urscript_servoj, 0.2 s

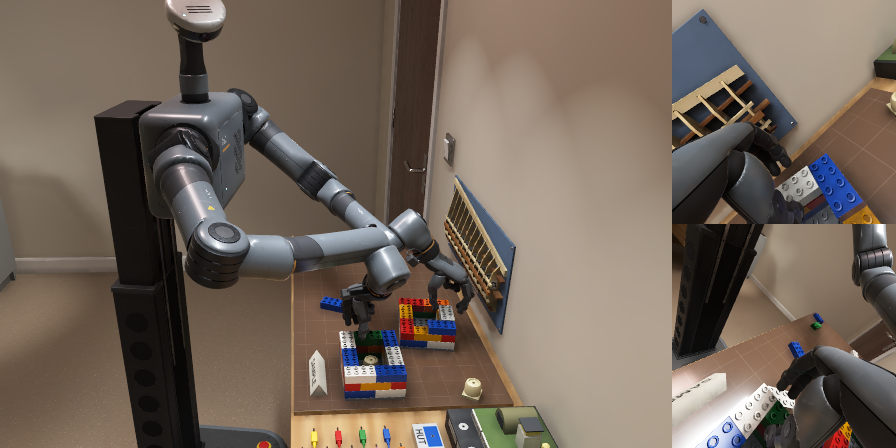R joints 38 68 -53 108 109 -70 -79, 446 -201 104, -1 0 -100, -42 91 0, 42, tips 16 18 123, 26 76 125, 6 76 124, -13 40 67. L joints 52 5 -59 61 13 -67 68, 662 -83 100, 1 -2 -100, -100 -2 -1, 42, tips 17 -17 124, 26 -75 125, 6 -75 124, -13 -41 61. Torso joints 786. Base. Camera 478 -1283 825, -7 91 -40, 100 8 2
servoj([0.6645, 1.1872, -0.9291, 1.8786, 1.8963, -1.2218, -1.3872]) # right
rq_move(144) # right
set_thumb([0.016, 0.018, 0.123]) # right
set_index([0.026, 0.076, 0.125]) # right
set_middle([0.006, 0.076, 0.124]) # right
set_ring([-0.013, 0.040, 0.067]) # right
servoj([0.9039, 0.0896, -1.0243, 1.0726, 0.2240, -1.1672, 1.1855]) # left
rq_move(144) # left
set_thumb([0.017, -0.017, 0.124]) # left
set_index([0.026, -0.075, 0.125]) # left
set_middle([0.006, -0.075, 0.124]) # left
set_ring([-0.013, -0.041, 0.061]) # left
set_torso([0.786])
set_base([0.000, 0.000, 0.0000])

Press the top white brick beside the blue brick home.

servoj([0.6638, 1.1884, -0.9290, 1.8806, 1.8958, -1.2206, -1.3867]) # right
set_index([0.027, 0.076, 0.125]) # right
set_middle([0.006, 0.076, 0.125]) # right
servoj([0.8873, 0.1205, -1.0376, 1.1554, 0.2230, -1.2129, 1.2057]) # left
rq_move(142) # left
set_index([0.027, -0.076, 0.125]) # left
set_middle([0.006, -0.076, 0.124]) # left
set_ring([-0.013, -0.041, 0.066]) # left
set_base([0.000, 0.000, -0.0003])
